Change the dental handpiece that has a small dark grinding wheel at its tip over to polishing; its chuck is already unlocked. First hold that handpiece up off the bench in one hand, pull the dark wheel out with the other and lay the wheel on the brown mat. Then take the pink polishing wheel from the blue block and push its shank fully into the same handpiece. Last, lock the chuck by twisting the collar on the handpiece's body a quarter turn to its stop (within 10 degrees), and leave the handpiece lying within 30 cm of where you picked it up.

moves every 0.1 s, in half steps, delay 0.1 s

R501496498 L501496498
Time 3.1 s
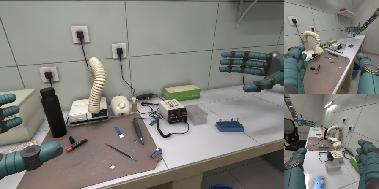C522 R597546406401507509508479598202t500381732i537616735m500616735r463616735e682456324 L430549324561506579579507439202t500620732i537383734m500383734r463383734e404443216

Lr500497499
Lr500483493
Lr500472487
Lr500462478
Lr500473482
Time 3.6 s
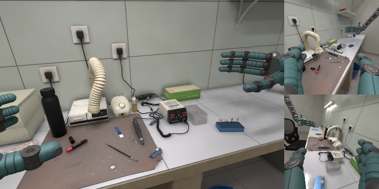C522 R597546406401507509507479598202t500381732i537616735m500616735r463616735e682456324 L430549324561506579579507439202t500620732i537383734m500383734r463362726e405443216

Lr500481485
Lr500490491
hold
hold
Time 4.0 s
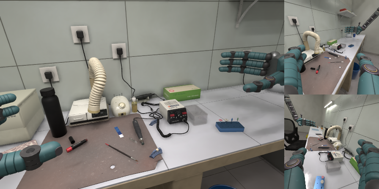C522 R597546406401507509507479598202t500381732i537616735m500616735r463616735e682456324 L430549324561506579579507439202t500620732i537383734m500383734r463338708e405443216

Ri500504499r500504499
Ri500517493r500517493
Ri500528487r500528487
Ri500537478r500537478
hold
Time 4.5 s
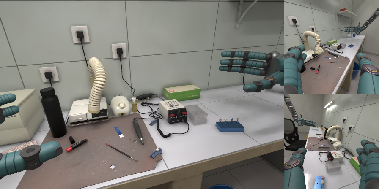C522 R597546406401507509507479598202t500381732i537631729m500616735r463631729e682456324 L430549324561506579579507439202t500619732i537383734m500383734r463336706e405443216

Ri500520485r500520485
Ri500511491r500511491
hold
Rt500501500 Li500501500m500501500
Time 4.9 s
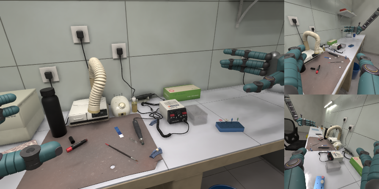C522 R597546406401507509508479598202t500380732i537662709m500616735r463662709e682456324 L430549324561506579579507439202t500619732i537383734m500383734r463336706e405443216

Rt500506500m500494500 L506498502498498499500t500494500i500506500m500506500
Rt500512500m500489500 L512500507496496500500t500488500i500512500m500512500
Rt500511500m500489500 L527504519489492502500i500512500m500512500
Rt500510499m500489499 L543508529484486503500t500491500i500511500m500511500
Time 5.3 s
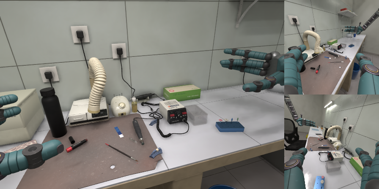C522 R597546406401507509507479598196t500386732i537664707m500610735r463664707e682456324 L431550325560507580579506439196t500614732i537390735m500390735r463336706e405442216

Rt500507500m500489500 L559512543475480504500t500493500i500511500m500511500
Rt500506500m500489500 L572516553468474505500t500494500i500511500m500511500
Rt500506500m500488500 L583516563464472506500t500494500i500511500m500511500
Rt500507500m500489500 L589520565459470506500t500493499i500511500m500511500
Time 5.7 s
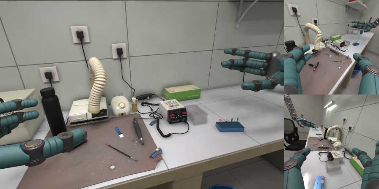C522 R597546406401507509508479598171t500397732i537664707m500596735r463664707e682456324 L440553334549520585587499450171t500603733i537404735m500404735r463336706e408432219

Rt500508500m500489500 L582520560462472505500t500492499i500511500m500511500e529444536
Rt500508500m500488500 L573516551466476505500t500491499i500511500m500511500e529456543
Rt500508500m500488500 L563514543471480504500t500491500i500512500m500512500
Rt500508499m500488500 L559510541473482505500t500491500i500512500m500512500
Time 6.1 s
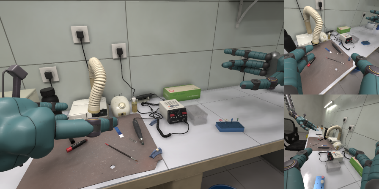C522 R597546406401507509508479598149t500405733i537664707m500582735r463664707e682456324 L456559346531542585595491470149t500595732i537417735m500417735r463336706e413422225

Rt500509499m500488500 L557510541475484504500t500490500i500512500m500512500
Rt500509500m500488500 L554510539477484504500t500490500i500512500m500512500
Rt500510500m500488500 L547510539477484504500t500489500i500512500m500512500
R499496497t500510500m500488500 L539506532482488504500t500489500i500512500m500512500e559468577
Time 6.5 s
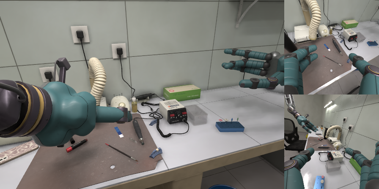C522 R598546406401507509508479598125t500415732i537664707m500568735r463664707e682456324 L466563354520557580598489484124t500584732i537432735m500432735r463336706e423414242

Rt500511500m500488500 L526502522486490503500t500489500i500512500m500512500
Rt500510500m500488500 L517502513490492503500t500489500i500512500m500512500
Rt500510500m500488493 L517500513493494502500t500489500i500512500m500512500
R499496497t500511500m500488485 L519502513491494501500t500488500i500512500m500512500
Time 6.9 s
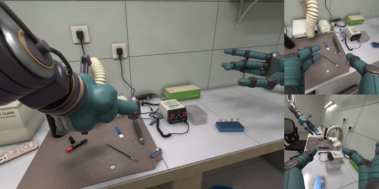C522 R598546406401507509508479598099t500426732i537664707m500554735r463664707e682456324 L473565360513565575599489493098t500573732i537446735m500446735r463336706e433408254

Rt500512500m500489480 L516504514491494501500t500488500i500512500m500512500
Rt500512500m500489483 L518502515491494501500t500488500i500512500m500512500
Rt500512500m500489490 L519504513491494501500t500488500i500505500m500505500e554482550
Rt500512496m500490496 L519504511491494501500t500488500i500505500m500505500e577472563
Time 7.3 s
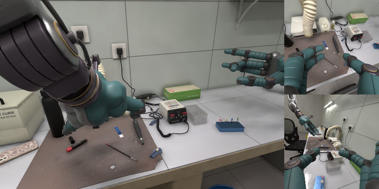C522 R598546406401507509508479598067t500440732i537664707m500536713r463664707e682456324 L477566363510570571599489498068t500558732i537462735m500462735r463336706e442405263

Rt500512489 L519502513490492503500t500488500e599466571
Rt500512484m500495499 L518502515490492503500t500488500e610466571
Rt500512480 L518500515490492503500t500492500e617468569
Rt500511485 L515502516490492505500t500493498i500507498m500507498r500504504e619474566
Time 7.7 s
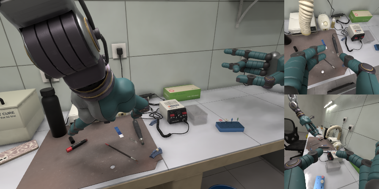C522 R598546406401507509508479598046t500454723i537664707m500528711r463664707e682456324 L480568366507573568599488502053t500546732i537465735m500465735r463336706e455400272

Rt500509491m500499500 L515500516490492505500t500497500i500501500m500501500r500500501e619478559
Rt500506497 L517504517490492505500t500496499i500502499m500502499e615484553
Rt500505500 L518502515490492505500t500489498i500505499m500505499r500506505e610490547
Rt500504501 L517502517490490503500t500498500i500497500m500497500r500500499e604494541
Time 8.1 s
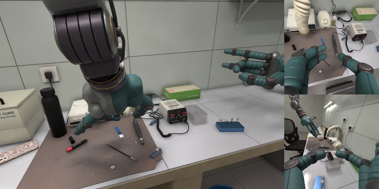C522 R598546406401507509508479598032t500466707i537664707m500526710r463664707e682455324 L483569369504577563599490507044t500540731i537468734m500468734r463336707e475395282

Rt500504501 L517504517490490503500e599498537
L526514533482488504500i500495501m500495501r500495496e612508542
L536524558471486504500t500502501e620522549
L537534578463486503500e589542554
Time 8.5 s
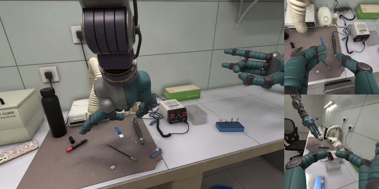C522 R598546406401507509508479598027t500471708i537664707m500526710r463664707e682455323 L488572375499584555598491515043t500537731i537465734m500465734r463335706e498395291

L522540583459488502500e525566554
R497496497 L502542580460494500500e461588552
L489542575465498498500e422610550
L485538569470500495500e408626547
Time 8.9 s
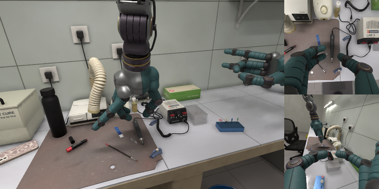C522 R598547406401507509508480598027t500471708i537664707m500526710r463664707e682455324 L493580389495595531597497524044t500538732i537465734m500465734r463336706e499405298

R501494498 L485536563472500494500e418638542
L488532555477502493500e439638537
L490528543485502494500e461622530
L491518529491500497500e476592519
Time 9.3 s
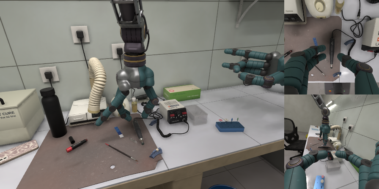C522 R598546406401507510508479598027t500471708i537664707m500526710r463664707e682455323 L491588401498600508597501524044t500538732i537465734m500465734r463336707e485431307

L495510513e482556508
R500494496 L497502503503500499500e486528503
hold
hold
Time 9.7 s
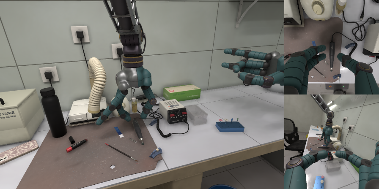C522 R598546406401507509507479598027t500471708i537664707m500526710r463664707e682455324 L490591406499600502597501525044t500538732i537465734m500465734r463336707e481443309

L500496500
hold
hold
R497496497
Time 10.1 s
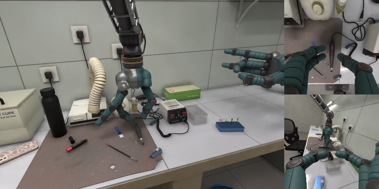C522 R598546406401507509508479598027t500471708i537664707m500526710r463664707e682455323 L490591406499600503597500524044t500538732i537465734m500465734r463336707e481442309

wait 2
R497494497 L500494496
R498492495 L498492495
R496492494
R498494495
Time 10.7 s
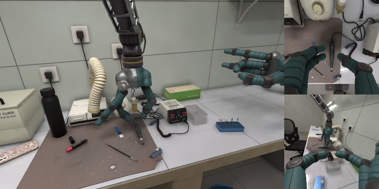C522 R597546406401507509508480598027t500471708i537664707m500526710r463664707e682455323 L490591406499600504597500524044t500538732i537465734m500465734r463336707e481442309

hold
hold
L500502496
L500510496t500494498i500504499m500504499r500502502e493530506
L500522496500502500500t500498500i500502500m500502500r500501500e488540504
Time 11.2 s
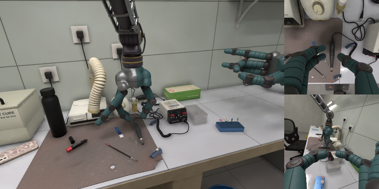C522 R597546406401507509508479598027t500471708i537664707m500526710r463664707e682455323 L490591405499600503597500524044t500538732i537465734m500465734r463336707e480442309

L499530497t500495499i500503499m500503499r500501501e489548507
L499534497500502500500t500489497i500509498m500509498r500504503e497546507
L501532498t500499500i500501500m500501500r500499499e505540508
L500530496t500494498i500505499m500505499r500504503e507536509
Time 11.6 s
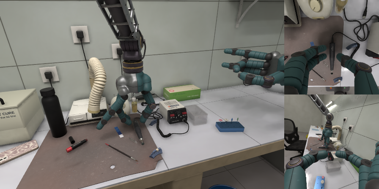C522 R597546406401507509508479598027t500471708i537664707m500526710r463664707e682455323 L490597405499600503597500523035t500533731i537469733m500469733r463337708e478448309

L499524497t500505502i500496502m500496502r500496497e506530507
L498516499e502528505
L499512497e506524507
L497506497e503518503
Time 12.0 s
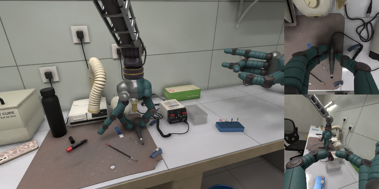C522 R597546406401507509508479598027t500471708i537664707m500526710r463664707e682455323 L490603405499600503597500523034t500532731i537470734m500470734r463336707e479453310

L499502497e506512502
Lt500502501
hold
Lt500503501m500499500
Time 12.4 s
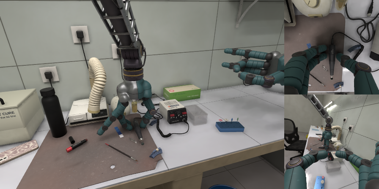C522 R597546406401507509507479598027t500471708i537664707m500526710r463664707e682455323 L490603405499600503597500523036t500533731i537469735m500469735r463336706e479453310

hold
hold
hold
Lt500504502
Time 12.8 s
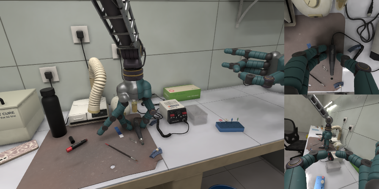C522 R597546406401507509507479598027t500471708i537664707m500526710r463664707e682455323 L490603405499600503597500523036t500533731i537469735m500469734r463336706e479453310

hold
hold
hold
L501504496t500504501
hold
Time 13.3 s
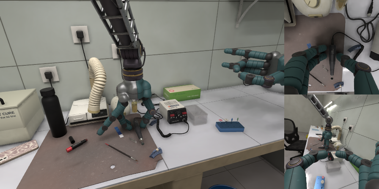C522 R597546406401507509507479598027t500471708i537664707m500526710r463664707e682455323 L490603405500600503597500523037t500533732i537469735m500468734r463336706e479453310

Lt500505501
Lt500505502
hold
Lt500506502
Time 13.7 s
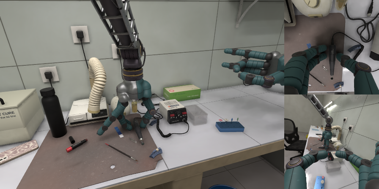C522 R597546406401507509507479598027t500471708i537664707m500526711r463664707e682455323 L490603405500600503597500523037t500533731i537469735m500468734r463336706e479453310

hold
hold
Lt500506502
hold
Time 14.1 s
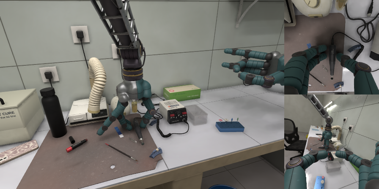C522 R597546406401507509507479598027t500471708i537664707m500526710r463664707e682455323 L490603405500600503597500523037t500534732i537469735m500468734r463336706e479453310

hold
Lt500507502
Lt500505502i500501500
Lt500497501i500505500m500505500
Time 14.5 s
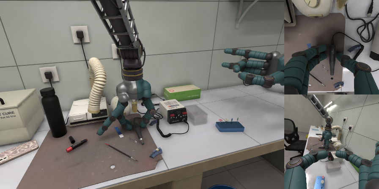C522 R597546406401507509507479598027t500471708i537664707m500526710r463664707e682455323 L489603405500600503597500523037t500534732i537469735m500468734r463336706e479453310

Lt500496500
Lt500495500i500505500
Lt500495500i500505500m500505500
Lt500495500i500505500m500505500
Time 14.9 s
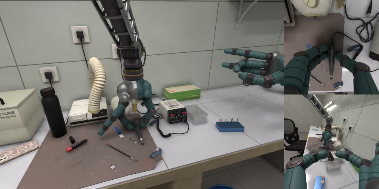C522 R598546406401507509508479598027t500471708i537664707m500526710r463664707e682455323 L490603406500600503597499523029t500530732i537474735m500473734r463336706e479453310

Lt500495500i500505500
Lt500495500i500499500m500499500
Lt500494500i500498500
hold
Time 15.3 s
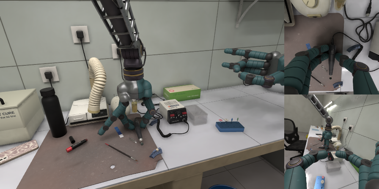C522 R597546406401507509508479598027t500471708i537664707m500526710r463664707e682455323 L491603406500600503597499523025t500529733i537476735m500475735r463336706e479453310

Lt500493499
Lt500492499
hold
Lt500492497i500505498m500505498r500501501
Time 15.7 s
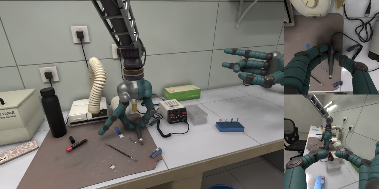C522 R597546406401507509508479598027t500471708i537664707m500526710r463664707e682455323 L491603406500600503597499523024t500526733i537475735m500473735r463336706e479453310

Lt500483492i500514495m500514495r500505505
Lt500473488i500522492m500521492r500510509
Lt500471487i500521492m500522492r500513510
Lt500472488m500522492r500513510
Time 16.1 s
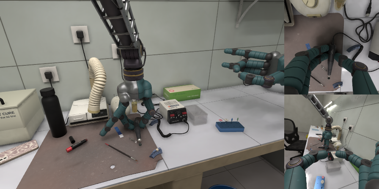C522 R597546406401507509508479598027t500471708i537664707m500526710r463664707e682455323 L491603406500600503597499523020t500524731i537479734m500475734r463343714e479453310

Li500518493r500509507
Lr500504502
Lr500501500
hold
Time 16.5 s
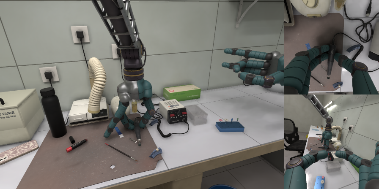C522 R597546406401507509508479598027t500471708i537664707m500526710r463664707e682455323 L491603406500600503597499523020t500524731i537479734m500475734r463357724e479453310

L492502493r500507504
L492496493r500509505
L493488491
L498470489500500500500r500507503
R498494495 L504448484500496496500m500523491r500506503
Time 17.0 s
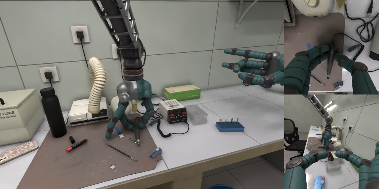C522 R597546406401507509507480598027t500471708i537664707m500526710r463664707e682455323 L490603405499600503597500523020t500523731i537479734m500475734r463365728e479452310

R489488489498502499500 L508426478499488491500t500474488r500506503
R477484483493506495500 L513416466497482486500r500506503
R457474473488510493500 L516406457495476479500e438456460
R439468462483514489500 L518402451495470474500e420466451
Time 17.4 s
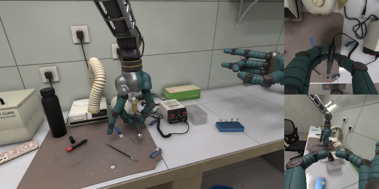C522 R595545405401508510509481598027t500471708i537664707m500526711r463664707e683451323 L492592401504600503595495530020t500523731i537479734m500475734r463372731e473441306

R424460452478516485500 L515400448493466472500e410474443
R415454447474518484500 L517404449492466469500e410484439
R412452444474520484500 L514410456493466467500e413496440
R410454443474518484500 L508422462493466467500e413514440
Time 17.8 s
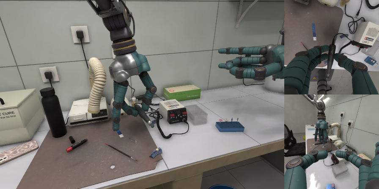C522 R582539397404517520520495598027t500471708i537664707m500526711r463664707e681430317 L496573392520598504584481550020t500523731i537479734m500475734r463375732e457431293

R411454446474518484500 L502434473494464466500e411534441
R411454448474516484500 L494446481494462466500e407556440
R409452447474516484500 L490456488492460463500e411570441
R410454445474516484500 L489460489492460463500e415576436
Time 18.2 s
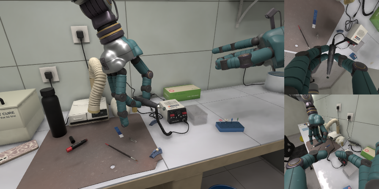C522 R565531387410532530535510593026t500471708i537664707m500526711r463664707e675408309 L498560386538592508564468570020t500523731i537479734m500475734r463375732e440432280

R410452445473518486500 L487460489495460462500e418578433
R411454446473518486500 L490460488496460464500e426572430
R412456450475516486500 L490460488496460464500e433568428
R416464456477514487500 L491460490496460464500e439572428
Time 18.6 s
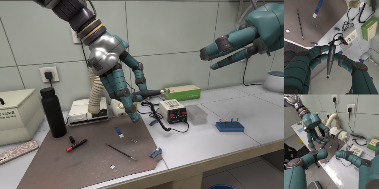C522 R547523376419547534549523584026t500471708i537664707m500526711r463664707e664390301 L496552385554582518533460585020t500523731i537479734m500475734r463375732e424443266

R424478470483510489500 L491464490495464468500e449566432
R434494482488506493500 L495470492497470473500e461556445
R445510499494504498500 L500476496499480480500e474542461
R458520510 L501484496499488487500i500517493m500524490r500501500e484534475
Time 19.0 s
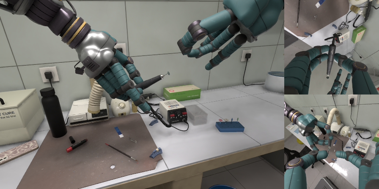C522 R532520370426558534559530575026t500471708i537664707m500526711r463664707e652381298 L495545383564571531502459591020t500523731i537479734m500475734r463375732e414453252

R471524510
R481514510
R492504505
L501494496
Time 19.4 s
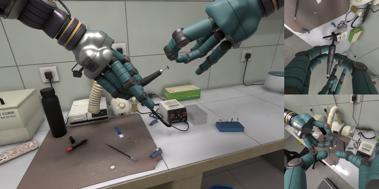C522 R524524372426559534559531575026t500471708i537664707m500526711r463664707e646384304 L494543383566567534494460591020t500523731i537479734m500475734r463376732e412456248

hold
hold
hold
R501498498
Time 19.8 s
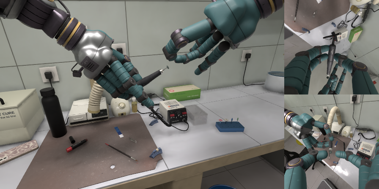C522 R524524372426558534559530575026t500471708i537664707m500526711r463664707e645384304 L494543383566567533495460591020t500523731i537479734m500475734r463376732e412456248

hold
hold
L504496500
hold
L504496500
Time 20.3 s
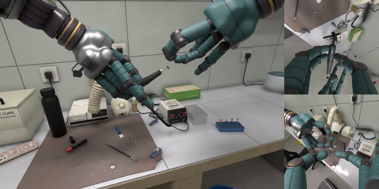C522 R524524372426558534559530575026t500471708i537664707m500526711r463664707e645384304 L495543383566567533495460591020t500523731i537479734m500475734r463376732e412457249

hold
hold
R501500498
R499506497
R494512498
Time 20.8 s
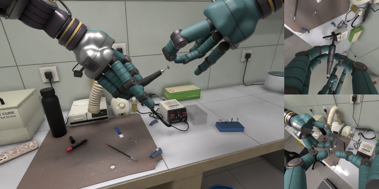C522 R523525372426559534559530575026t500471708i537664707m500526711r463664707e645384305 L495543383566567533495460591020t500523731i537479734m500475734r463376732e412457249

R490518498501500503500
R490520498 Lm500525490
R491518497503502503500
R494510498
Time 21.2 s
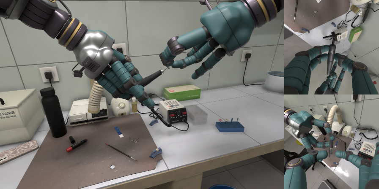C522 R521529372426557535559531575026t500471708i537664707m500526711r463664707e641387309 L495544383566567533495460591020t500523731i537479734m500475734r463376732e412457249

R497504497
hold
hold
hold
hold
